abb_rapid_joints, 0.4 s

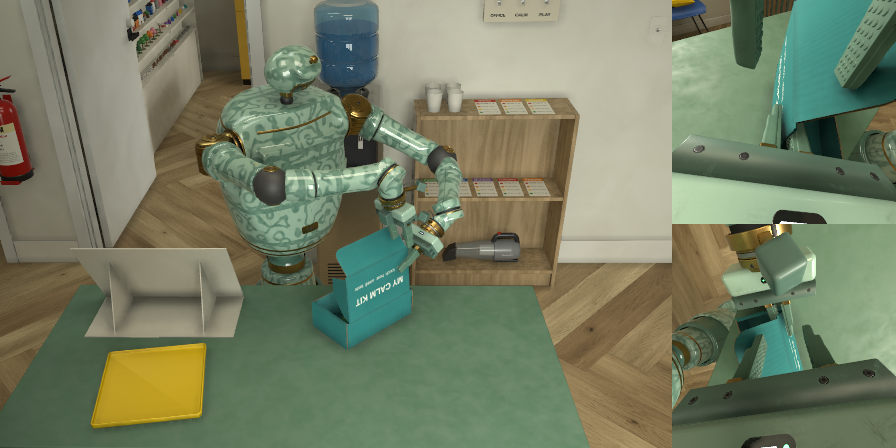R joints 102 8 -94 78 127 -89 5, 499 59 1044, 1 25 -97, 100 1 1, 49. L joints 63 40 -70 90 130 -60 -49, 496 56 955, -1 -85 -53, -100 2 -2, 8. Torso joints 345. Base. Camera 1693 -1036 2002, -70 52 -49, 60 80 -3
T_ROB_R: MoveAbsJ [102.1,7.6,-93.9,78.2,126.5,-88.7,4.9], vmax, fine, tool0;
T_ROB_R: g_MoveTo 49.2;
T_ROB_L: MoveAbsJ [62.8,40.0,-69.6,90.5,130.0,-59.7,-48.9], vmax, fine, tool0;
T_ROB_L: g_MoveTo 8.2;
Set_torso [344.9];
Set_base [0.0,0.0,0.0];

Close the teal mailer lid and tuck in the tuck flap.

T_ROB_R: MoveAbsJ [98.8,8.6,-95.3,82.8,122.1,-84.9,6.7], vmax, fine, tool0;
T_ROB_R: g_MoveTo 41.5;
T_ROB_L: MoveAbsJ [62.8,39.8,-69.5,89.8,130.6,-59.5,-48.2], vmax, fine, tool0;
T_ROB_L: g_MoveTo 5.1;
